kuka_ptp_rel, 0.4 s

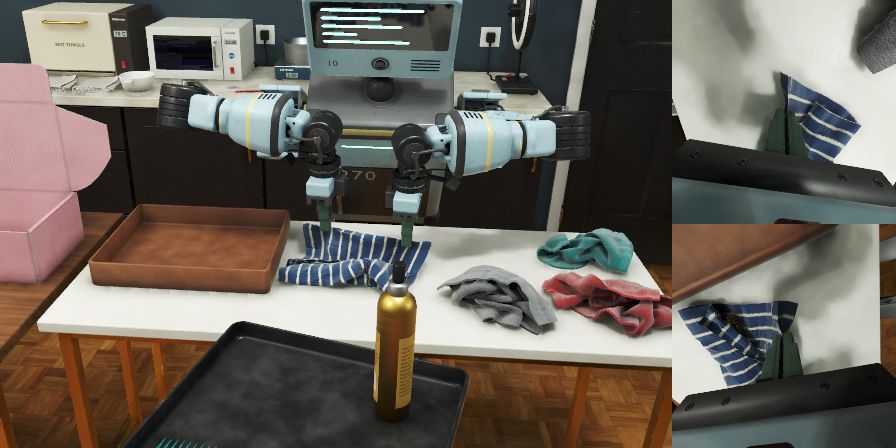R joints 148 32 -99 118 113 -84 1, 412 -100 877, -7 2 -100, -99 14 8, 2. L joints 142 26 -96 108 109 -89 -17, 448 72 868, -8 1 -100, 99 -13 -8, 2. Torso joints 261. Base. Camera 1674 38 1477, -90 -8 -43, -9 100 1

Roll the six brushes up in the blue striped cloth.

R: PTP_REL {A1 -2.09, A2 0.22, A3 -1.31, A4 4.33, A5 -3.27, A6 2.67, A7 3.74}
R: GRIP(3.5)
L: PTP_REL {A1 -1.42, A2 0.96, A3 -0.88, A4 4.40, A5 -1.95, A6 2.01, A7 3.11}
L: GRIP(3.5)
